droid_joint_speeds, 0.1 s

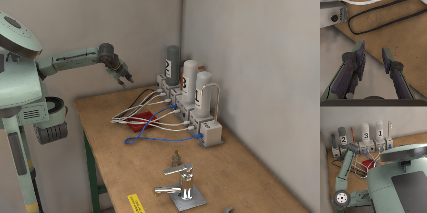R joints -100 102 66 121 -83 -87 43, 632 309 124, 45 34 -82, -78 -31 -55, 30. Torso joints 581. Base. Camera 194 -1270 949, 31 80 -51, 93 -36 1

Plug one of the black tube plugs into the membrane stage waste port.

[0.04, -0.02, 0.07, -0.03, 0.02, 0.03, 0.45, 0.75, 0.000, 0.000, 0.000, 0.00]
